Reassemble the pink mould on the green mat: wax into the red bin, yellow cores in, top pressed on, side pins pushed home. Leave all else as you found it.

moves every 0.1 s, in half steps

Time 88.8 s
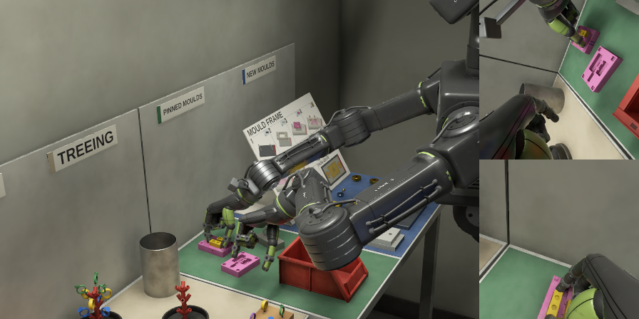C522 R472703620478594473421499561020t514523624i514569625m507545563r490543556l478542551e567644659 L495687565468587462576500434050t515498625i515409625m507456574r490460566l478461559e529635491

hold
hold
hold
Rt502524493i504476492
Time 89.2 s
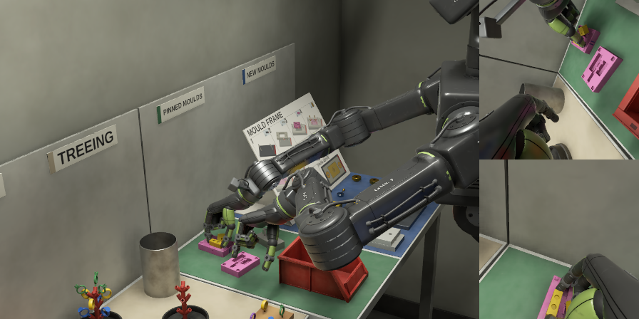C522 R473704620478594473421499561020t514523624i514569625m507545563r490543556l478542551e567644659 L495687565468587462575500434050t515498625i515409625m507456574r490460566l478461559e529635491

R502496500t501512497i502488497
R502494500t500499500i500501500
R502492500t500498500i500502500
R502492502t500496500i500504500
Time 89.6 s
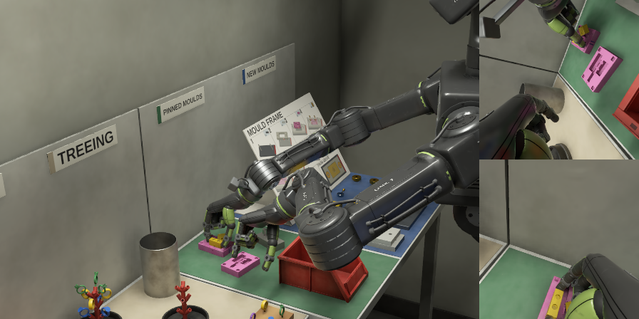C522 R473703620478594473421499561023t514520624i514571625m507545563r490543556l478542551e567644659 L495687565468587462575500434050t515498625i515409625m507456574r490460566l478461559e529635491

R502492502t500491500i500510500m500499503r500499502l500499502
Rt501490500i501511500m500498507r500499504l500499503
R504494500t501494500i501507500m500498508r500497505l501498505
Rt501499500i500502500m500499507r500499506l500499503
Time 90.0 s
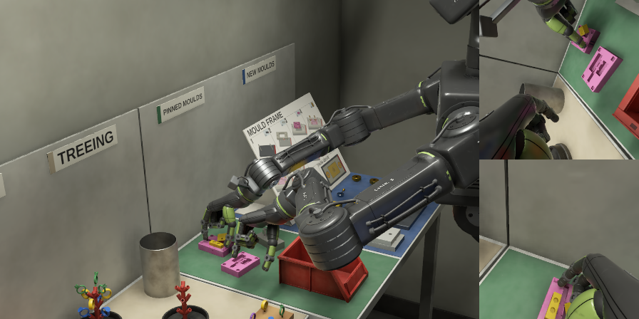C522 R473702620478594473421499561037t514511624i515582625m507543569r490541560l478541554e567643659 L495687565468587462575500434050t515498625i515409625m507456574r490460566l478461559e529635491

Ri500499500m500500505
Rr500501503l501499503
Rr500500502
Rr500500502l501499503
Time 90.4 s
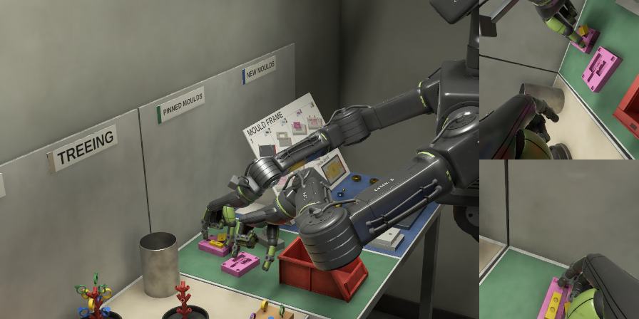C522 R473702620478594473421499561035t515512624i515581625m507543573r490541564l479539558e567643659 L495687565468587462575500434050t515498625i515409625m507456574r490460566l478461559e529635491

hold
R504498502r500499501l500500501
hold
Rm500501501
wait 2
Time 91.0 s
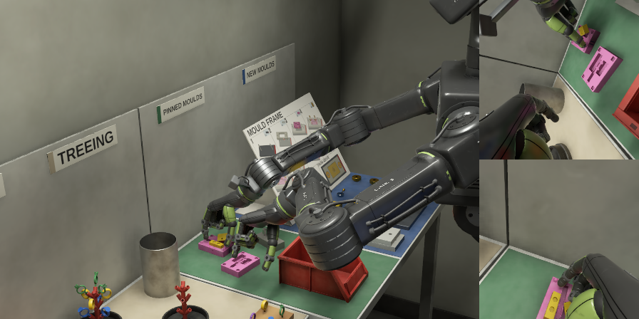C522 R473702620478594473421499561035t515512624i515581625m507544574r490540566l479539559e567643659 L495687565468587462575500434050t515498625i515409625m507456574r490460566l478461559e529635491

R502494500 L497498484
R502488502 L493498466
R502478504498498500500 L485498443
R504472506494494498500 L481498429e525474439
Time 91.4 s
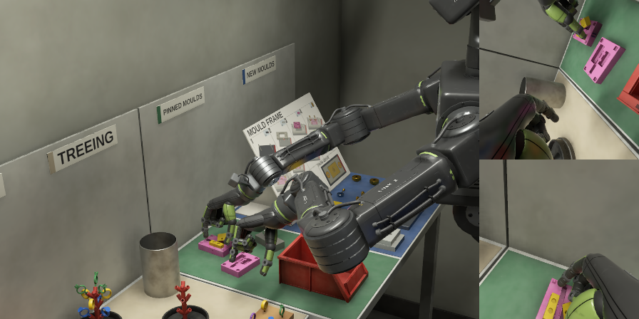C522 R473700621479594473421500561036t515512624i515581625m507544575r490540566l479539559e567643660 L493687559468587462575500434050t515498625i515409625m507456574r490460566l478461559e532633484

R507466512488492495500 L481496435
R511466520484488493500 L488496454
R513472525478484491500 L495498478
R513478529476484489500
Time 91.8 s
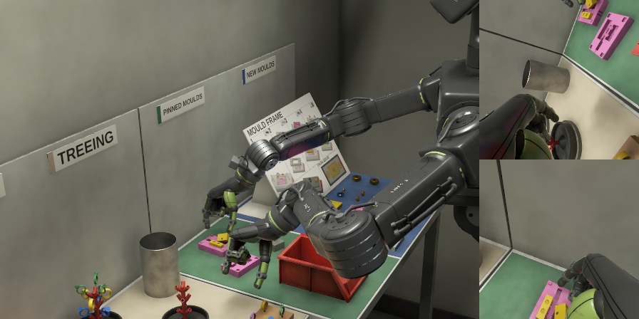C522 R474694623485592463417508555036t515512624i515581625m507544575r490540566l479539559e570639667 L490687548468587463576500434050t515498625i515409625m507456574r490460566l478461559e536629476

R511486528476484491500
R511496522480486493500
R509502514486490495500
R506504508492496496500
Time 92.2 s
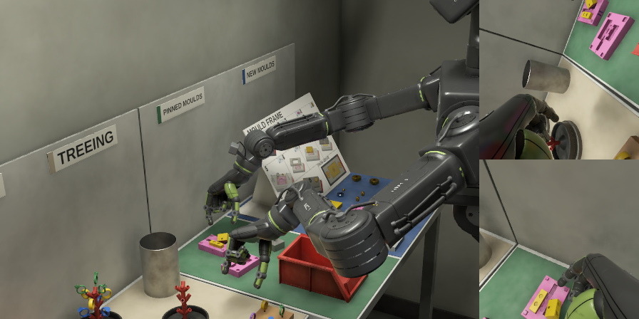C522 R477693628496585447412523542036t515512624i515581625m507544575r490540566l479539559e572638671 L490687548468587462576500434050t515498625i515409625m507456574r490460566l478461559e536629476

R504502504496498498500
hold
hold
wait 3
L502498502
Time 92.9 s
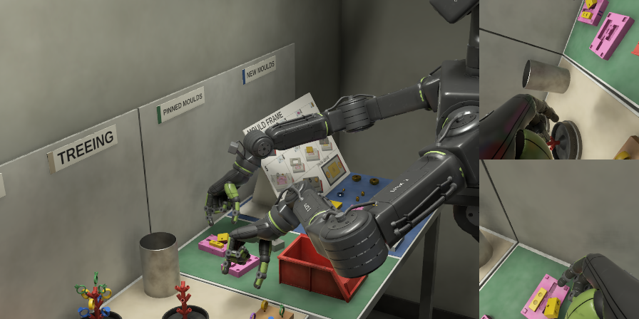C522 R477693628498584445412524541036t515512624i515581625m507544575r490540566l479539559e572639671 L490687548468587463576500434050t515498625i515409625m507456574r490460566l478461559e536629476

hold
hold
L504496502
hold
R504500500500500502500t500505500i500495500
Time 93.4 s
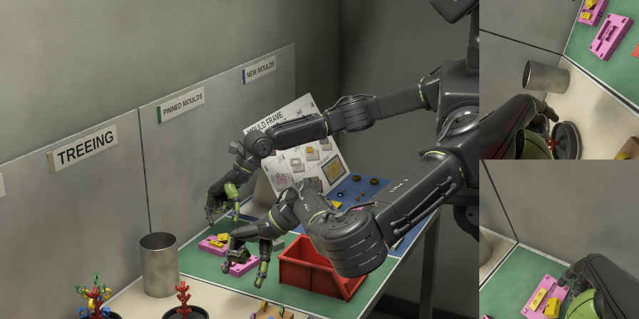C522 R477693628498584446412524541035t515512624i515581625m507544575r490540566l479539559e572639671 L490687548468587463576500434050t515498625i515409625m507456574r490460566l478461559e536629476

R504506500500498504500 L502498500
R504514500500498506500t500505500i500495500
R504524500500498508500t500504500i500496500
R504530498500496510500i500496500
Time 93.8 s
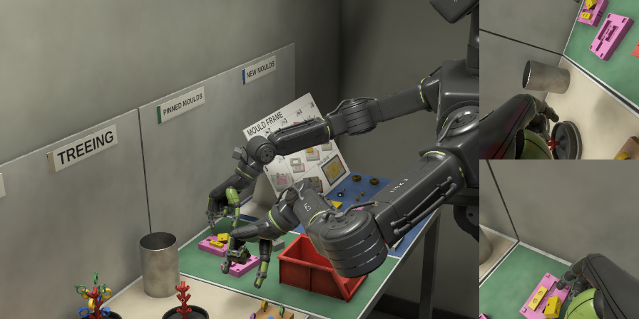C522 R477697628495584446410520539027t515518624i515575625m507544575r490540566l479539559e574641671 L490687548468587463576500434050t515498625i515409625m507456574r490460566l478461559e536629476

R504530500500498508500t500511499i501488498m500500497r500501498l500500499
R502524500t500503500i500495500m500500499r499500500l501500500
R502516500500500502500t500499500i500502500m499500500l500500501
R502510500i499507501r500500501l500500501
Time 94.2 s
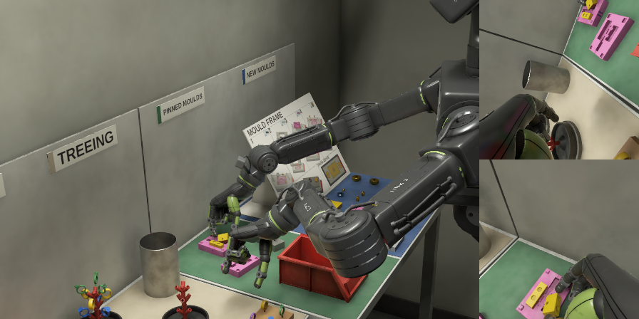C522 R477702628493584446409517539021t515522624i515571625m506544573r490540566l479539560e575644670 L490687548468587463576500434050t515498625i515409625m507456574r490460566l478461559e536629476

R502504500m500500501
hold
hold
hold
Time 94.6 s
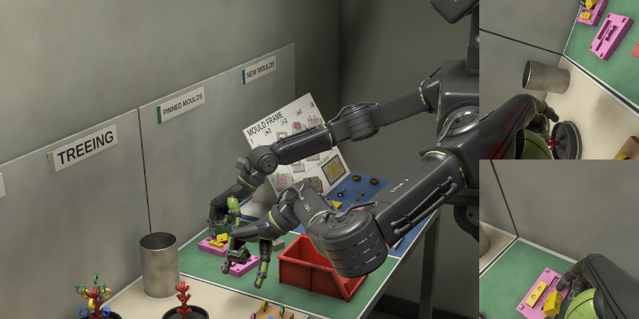C522 R477703628492584446409517539024t515520624i515573625m506544574r490540566l479539560e575645670 L490687548468587463576500434050t515498625i515409625m507456574r490460566l478461559e536629476

hold
hold
Ri500502500
hold
hold
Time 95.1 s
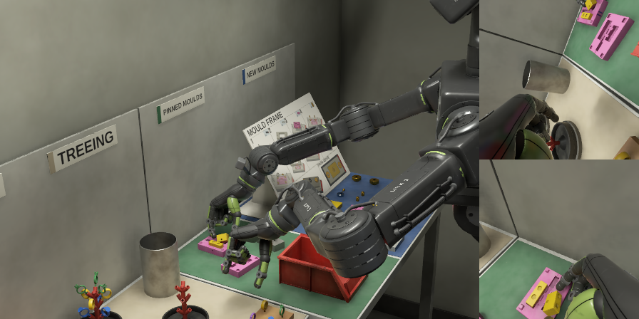C522 R477703628492584446409517539024t515520624i515574625m506544574r490540566l479539560e575645670 L490687548468587463576500434050t515498625i515409625m507456574r490460566l478461559e536629476

Ri499502500
hold
hold
hold
hold
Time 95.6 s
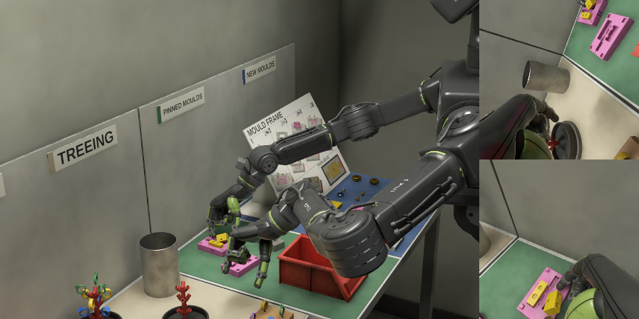C522 R477703628492584446409517539025t515520624i515574625m506544574r490540566l479539560e575644670 L490687548468587463576500434050t515498625i515409625m507456574r490460566l478461559e536629476

hold
hold
Ri500501500
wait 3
R500498500502494494500
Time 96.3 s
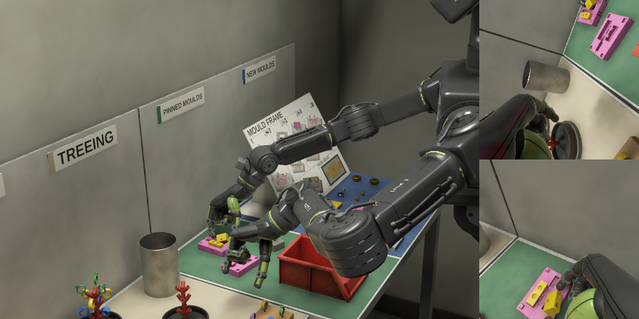C522 R477703628492584446409517539025t515520624i515574625m506544574r490540566l479539560e575644670 L490687548468587463576500434050t515498625i515409625m507456574r490460566l478461559e536629476

R498498500504490490500i499500500e475482487
R496498498505488488500i499500501
R498498498506488490500
R500498498504492494500
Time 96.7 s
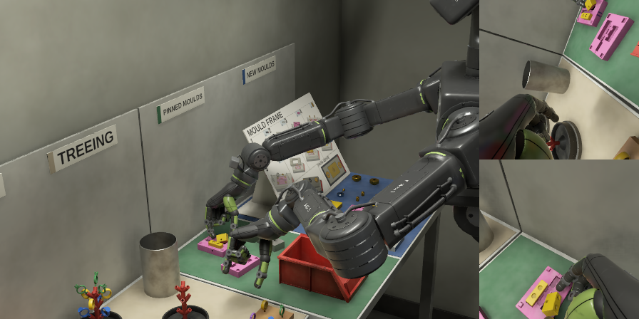C522 R476702628502585448408522533024t515520624i515573625m506544574r490540566l479539560e570641667 L490687548468587463576500434050t515498625i515409625m507456574r490460566l478461559e536629476

Ri499502500
hold
Ri500503500
hold
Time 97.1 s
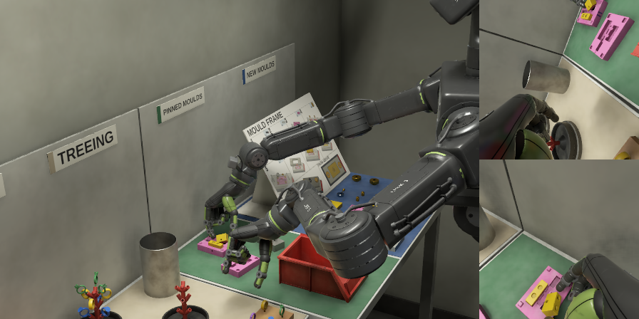C522 R476702628504586449408523531024t515520624i515573625m507544574r490540566l479539560e569641666 L490687548468587463576500434050t515498625i515409625m507456574r490460566l478461559e536629476

Ri500503500
hold
Ri499503500
Rt500505500i500496500
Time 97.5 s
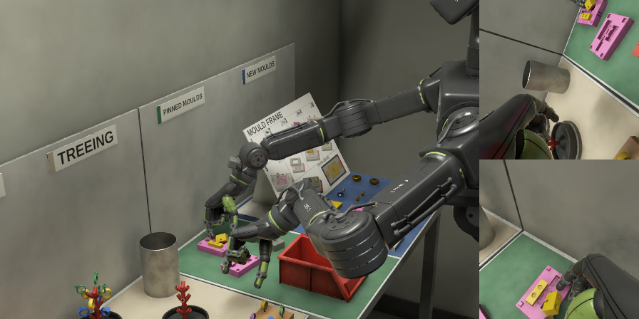C522 R476702628504586449408523531024t515520624i515574625m507544574r490540566l479539560e569641666 L490687548468587463576500434050t515498625i515409625m507456574r490460566l478461559e536629476

hold
Ri500495500
Rt500503500i500495500
Rt500503500i500495500
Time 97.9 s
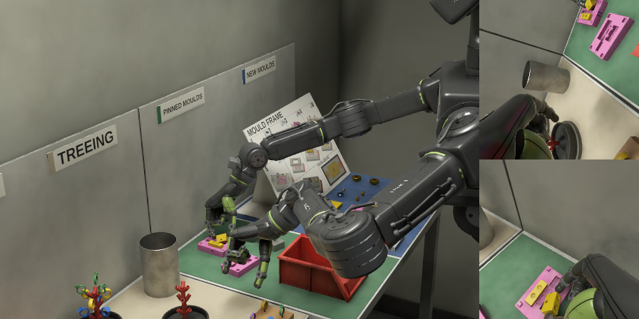C522 R476703628504586449408523531017t515525624i515569625m507544574r490540566l479539560e570641666 L490687548468587463576500434050t515498625i515409625m507456574r490460566l478461559e536629476

Rt500503500i500495500
Rt500499500i500495500
Rt500504499i500496499
Rt501514497i502487496m500500498r500500498l500500498
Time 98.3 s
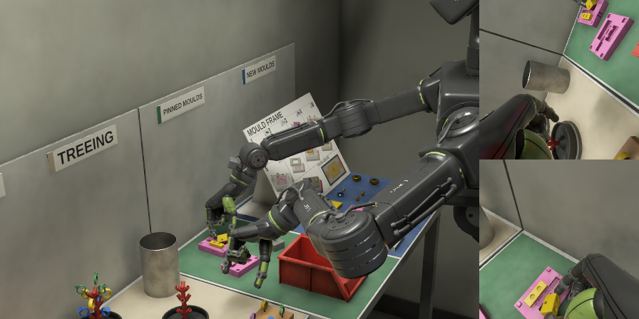C522 R476703628505586449408523531015t515525624i515565625m507544574r490540566l479539560e570641666 L490687548468587463576500434050t515498625i515409625m507456574r490460566l478461559e536629476

Rt502524493i503480493m500500497r500500497l501500497
Rt501519495i502484495m500500497
Rt501511497i501492497m500500497r500500497l501501497
Rm500500497r500500497
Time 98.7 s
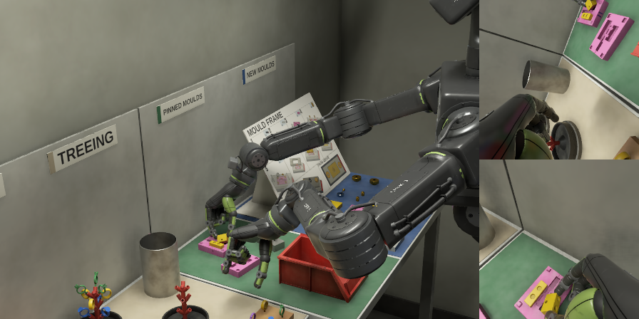C522 R476703628505586449408523531013t515527624i515565625m507544570r490540562l479540556e570641666 L490687548468587463576500434050t515498625i515409625m507456574r490460566l478461559e536629476

Rm500500497l500500498
Ri501491498m500500497r500500497l500500498
hold
Rt501510498m500500497r500501497l500501498
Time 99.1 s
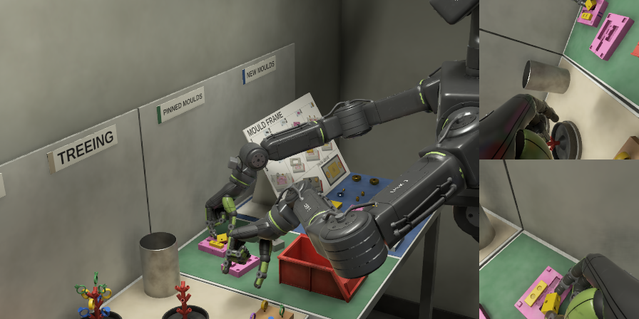C522 R476703628505586449408523531013t515527624i515565625m507544567r490540559l479540554e570641666 L490687548468587463576500434050t515498625i515409625m507456574r490460566l478461559e536629476

hold
Rm500500497r500501498l500501498
R502496502
R502492500
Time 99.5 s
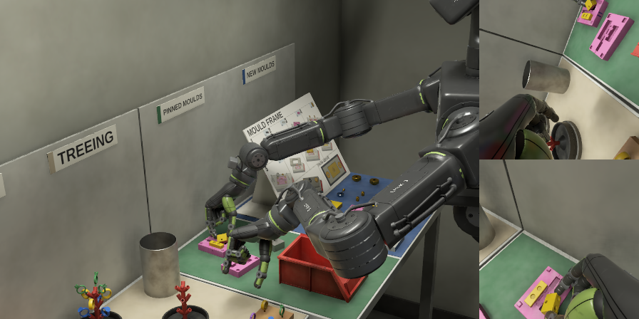C522 R476702628505586449408523531013t515527624i515565625m507544564r491541557l479541552e570641666 L490687548468587463576500434050t515498625i515409625m507456574r490460566l478461559e536629476

R504486500m500501499r499501499l500501499
R504478500502502500500
R504470500508504502500
R504464498514506503500
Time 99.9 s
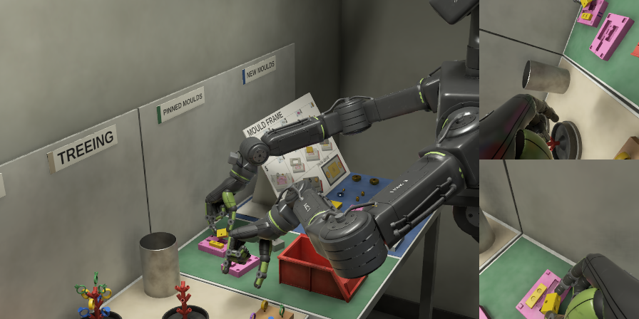C522 R476698628503588453408521534014t515527624i515565625m507545563r490542556l478542551e570639668 L490687548468587463576500434050t515498625i515409625m507456574r490460566l478461559e536629476

R504464494520508503500
R506470492526510505500
R506476490530512507500
R508484492534514507500
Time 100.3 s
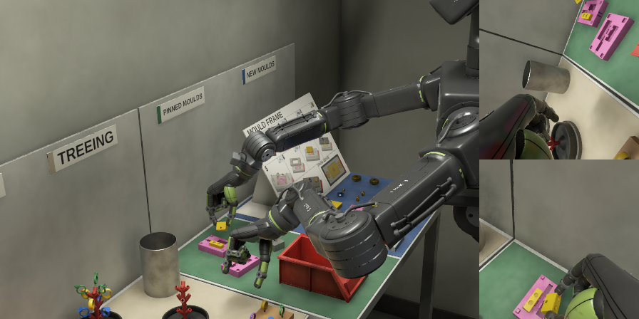C522 R477693627497595468410511543014t515527624i515565625m507545563r490542556l478542551e568635669 L490687548468587463576500434050t515498625i515409625m507456574r490460566l478461559e536629476

R506488492534514509500r500501499
R506494490534514509500e477490469
R506498490534514507500
R504500490534514507500
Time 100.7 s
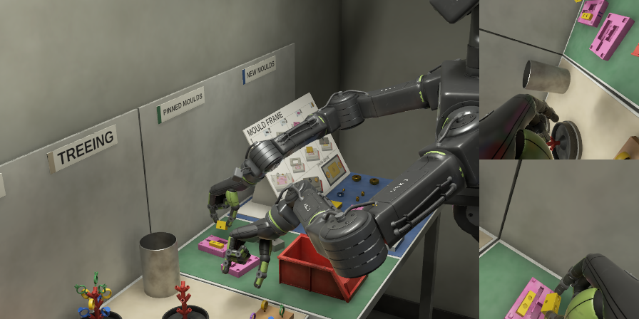C522 R477692626488599497416492554014t515527624i515565625m507545563r490543556l478542551e564633663 L490687548468587463576500434050t515498625i515409625m507456574r490460566l478461559e536629476

R504508492532514507500
R506514492528512507500
R506518494522510505500
R504514498516506503500
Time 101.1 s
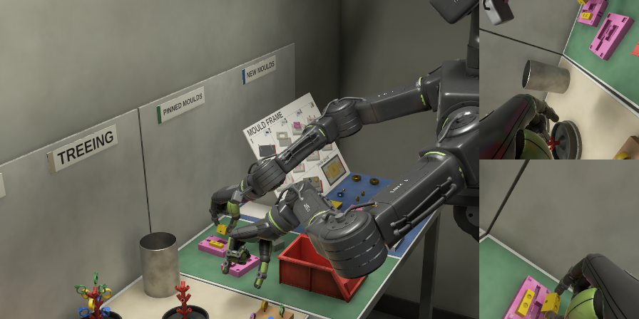C522 R477695625485598516421478558014t515527624i515565625m507545563r490543556l478542551e560635654 L490687548468587463576500434050t515498625i515409625m507456574r490460566l478461559e536629476

R502508498508504504500
hold
R504500500500500500500
hold
hold
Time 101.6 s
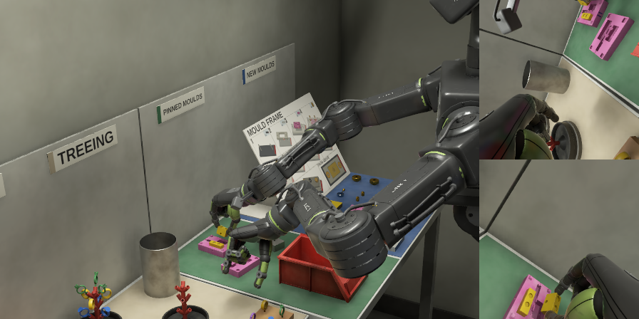C522 R477696625484597520422475558014t515527624i515565625m507545563r490543556l478542551e560636651 L490687548468587463576500434050t515498625i515409625m507456574r490460566l478461559e536629476

hold
R500504502494498500500
R500510502490498500500
R500514504
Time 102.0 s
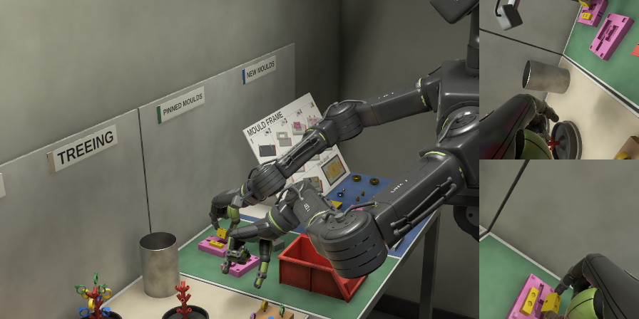C522 R477698624484597515422478558014t515527624i515565625m507545563r490543556l478542551e561637652 L490687548468587463576500434050t515498625i515409625m507456574r490460566l478461559e536629476

R502512502496500502500
R502508500
R502506500
R502506500
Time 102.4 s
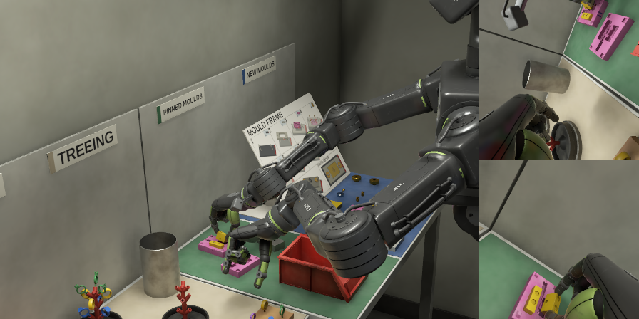C522 R477700625483597515422478559014t515527624i515565625m507545563r490543556l478542551e561638652 L490687548468587463576500434050t515498625i515409625m507456574r490460566l478461559e536629476

R504504500
R506502500
R506498500500500498500
R502498502491500488500
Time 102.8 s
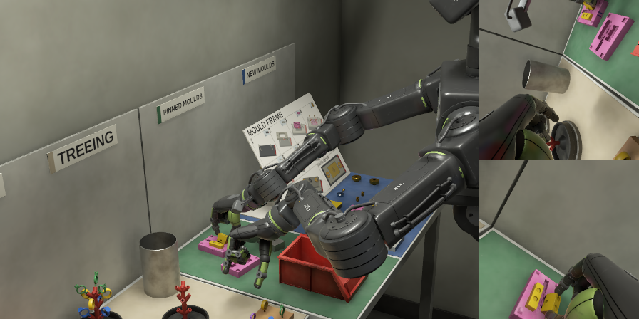C522 R477701624485598514422479559014t515527624i515565625m507545563r490543556l478542551e561639652 L490687548468587463576500434050t515498625i515409625m507456574r490460566l478461559e536629476

R496498504485500481500e492484496
R498498506487500485500
R500498506494500492500
R504498506500500496500
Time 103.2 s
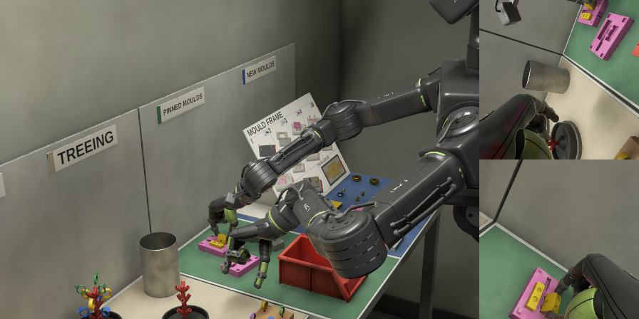C522 R477702625494600507420491560014t515527624i515565625m507545563r490543556l478542551e560637652 L490687548468587463576500434050t515498625i515409625m507456574r490460566l478461559e536629476

R504498504504500496500
R500498498514500489500
R498500494525500483500
R496502492531500479500t500512497i502489497
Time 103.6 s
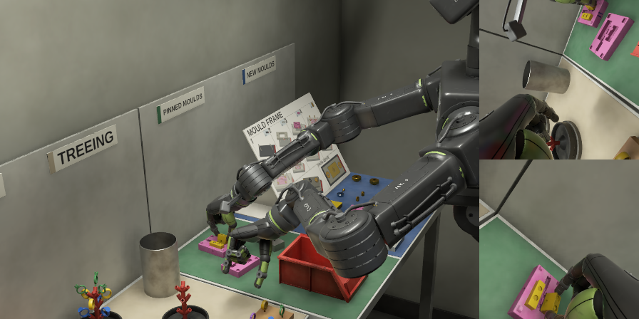C522 R477702624503598519419491559014t515527624i515565625m507545563r490543556l478542551e558636645 L490687548468587463576500434050t515498625i515409625m507456574r490460566l478461559e536629476

R496502492529500479500
R500502496519500485500t500510497i502491497
R502502500510500494500
R504502502
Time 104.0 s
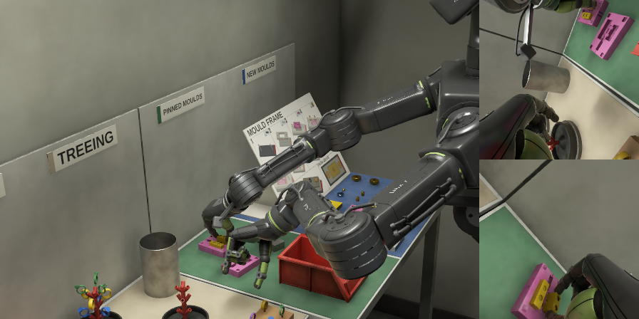C522 R476703624513594531419492558013t515527624i516565625m507545563r490543556l478542551e555635631 L490687548468587463576500434050t515498625i515409625m507456574r490460566l478461559e536629476

R504502502t500510498i501490498
hold
Rt500512497i501487497
Rt501514496i502484495
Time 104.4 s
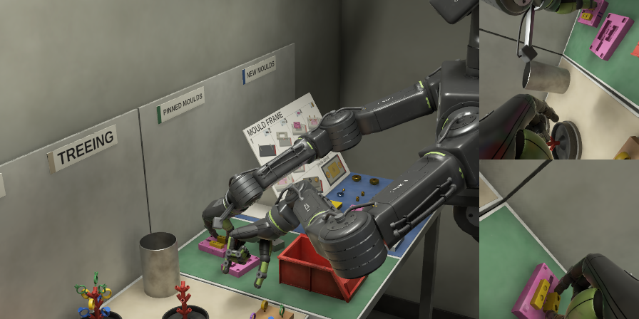C522 R476703624513594531419492558013t515528624i516566625m507545563r490543556l478542551e555635630 L490687548468587463576500434050t515498625i515409625m507456574r490460566l478461559e536629476

Rt501517495i502482494
Rt501514496i502486496
Rt500505499i500495499
Rt500499500i500502500
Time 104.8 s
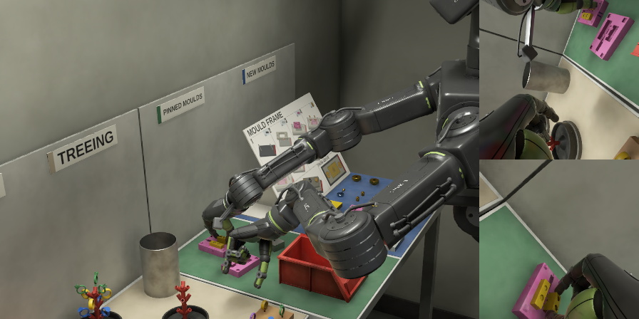C522 R476703624512594531419492558013t515527624i515566625m507545563r490543556l478542551e555635630 L490687548468587463576500434050t515498625i515409625m507456574r490460566l478461559e536629476

R502494502t500496500i500504500
Rt500495500i501505500
R502492502t500492500i500508500m500499505r500499504l500498504
R504490502m500500506r500499503l500499503
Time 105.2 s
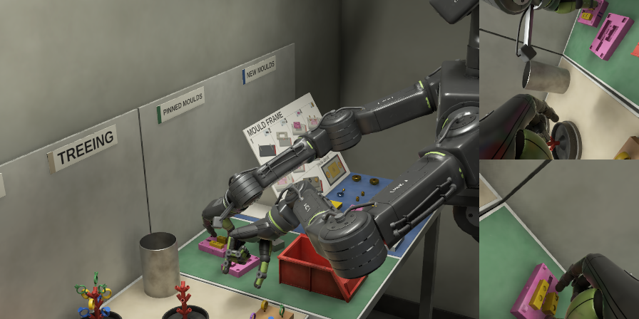C522 R476702624513594531419492558023t515521624i516573625m507544565r490542558l478541553e555635631 L490687548468587463576500434050t515498625i515409625m507456574r490460566l478461559e536629476

Rt500496500m500500506r500498507l501498506
Ri500501500m499500506r500499504
Rl500500503
Rm500499504r500500502l500500502
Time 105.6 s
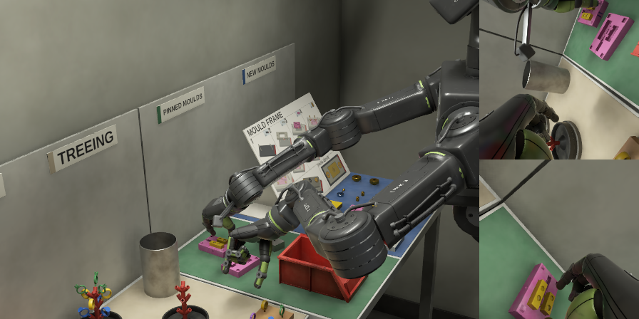C522 R476702624513594531419492558027t515518624i515576625m506544572r490541562l479540557e555635631 L490687548468587463576500434050t515498625i515409625m507456574r490460566l478461559e536629476

Rr500500502l500500502
Rr500500502
Rr500500502
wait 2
R504492500t500494500i500506500 L503498512
R504486500t500483500i500517500 L501500526
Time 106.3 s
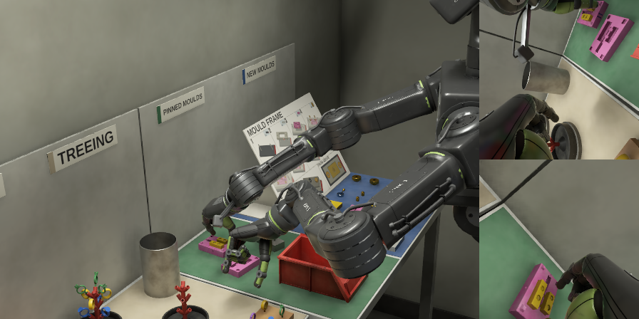C522 R476701624513594531419492558028t515517624i515576625m507544574r490541565l478540559e555635631 L490687549468587463575500434050t515498625i515409625m507456574r490460566l478461559e536630477

R506470502496500500500t500472500i500528499 L500504546
R508454504490502500500 L501506566
R514436501482504501500t500486498e496466552 L502508584e467522577
R520424499476506501500t500496499i500503499 L500510594e468520589
